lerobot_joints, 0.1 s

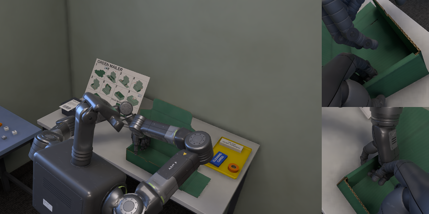R joints 119 11 -102 105 75 -66 75, 454 83 109, -6 -3 -100, 90 44 -7, 64, tips 15 8 125, 24 86 125, 6 87 125, -10 41 66, -22 39 60. L joints 71 38 -52 87 92 -81 -45, 534 142 34, 0 0 -100, -9 100 0, 23, tips 15 -30 123, 21 -67 124, 4 -69 124, -13 -70 121, -28 -67 109. Torso joints 190. Base. Camera -411 -587 1016, 72 47 -52, 60 -80 10
{"right_j1.pos": 118.6, "right_j2.pos": 11.3, "right_j3.pos": -101.6, "right_j4.pos": 105.4, "right_j5.pos": 74.7, "right_j6.pos": -65.9, "right_j7.pos": 74.7, "right_grip.pos": 66, "right_thumb_x.pos": 14.8, "right_thumb_y.pos": 8.0, "right_thumb_z.pos": 124.7, "right_index_x.pos": 23.7, "right_index_y.pos": 86.1, "right_index_z.pos": 125.4, "right_middle_x.pos": 5.8, "right_middle_y.pos": 87.5, "right_middle_z.pos": 125.4, "right_ring_x.pos": -9.9, "right_ring_y.pos": 40.6, "right_ring_z.pos": 65.7, "right_little_x.pos": -21.7, "right_little_y.pos": 39.1, "right_little_z.pos": 59.6, "left_j1.pos": 71.0, "left_j2.pos": 37.8, "left_j3.pos": -52.1, "left_j4.pos": 86.6, "left_j5.pos": 92.5, "left_j6.pos": -80.9, "left_j7.pos": -44.8, "left_grip.pos": 24, "left_thumb_x.pos": 15.0, "left_thumb_y.pos": -30.1, "left_thumb_z.pos": 123.0, "left_index_x.pos": 21.2, "left_index_y.pos": -67.2, "left_index_z.pos": 124.4, "left_middle_x.pos": 4.3, "left_middle_y.pos": -68.5, "left_middle_z.pos": 124.1, "left_ring_x.pos": -12.5, "left_ring_y.pos": -70.0, "left_ring_z.pos": 121.2, "left_little_x.pos": -27.5, "left_little_y.pos": -67.4, "left_little_z.pos": 109.0, "t1.pos": 190.0, "forward.pos": 0.0, "left.pos": 0.0, "turn_left.pos": 0.0}

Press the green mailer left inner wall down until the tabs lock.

{"right_j1.pos": 118.7, "right_j2.pos": 11.3, "right_j3.pos": -101.6, "right_j4.pos": 105.4, "right_j5.pos": 74.7, "right_j6.pos": -66.0, "right_j7.pos": 74.7, "right_grip.pos": 67, "right_thumb_x.pos": 15.0, "right_thumb_y.pos": 8.8, "right_thumb_z.pos": 124.7, "right_index_x.pos": 23.5, "right_index_y.pos": 85.9, "right_index_z.pos": 125.4, "right_middle_x.pos": 5.9, "right_middle_y.pos": 86.9, "right_middle_z.pos": 125.4, "right_ring_x.pos": -9.9, "right_ring_y.pos": 40.6, "right_ring_z.pos": 65.7, "right_little_x.pos": -21.3, "right_little_y.pos": 39.2, "right_little_z.pos": 59.3, "left_j1.pos": 70.7, "left_j2.pos": 38.0, "left_j3.pos": -52.2, "left_j4.pos": 86.8, "left_j5.pos": 92.2, "left_j6.pos": -80.9, "left_j7.pos": -44.8, "left_grip.pos": 29, "left_thumb_x.pos": 14.5, "left_thumb_y.pos": -25.7, "left_thumb_z.pos": 123.9, "left_index_x.pos": 21.2, "left_index_y.pos": -66.9, "left_index_z.pos": 124.9, "left_middle_x.pos": 4.3, "left_middle_y.pos": -70.1, "left_middle_z.pos": 124.7, "left_ring_x.pos": -12.5, "left_ring_y.pos": -69.8, "left_ring_z.pos": 121.2, "left_little_x.pos": -27.4, "left_little_y.pos": -67.2, "left_little_z.pos": 109.0, "t1.pos": 189.8, "forward.pos": 0.0, "left.pos": 0.1, "turn_left.pos": 0.0}
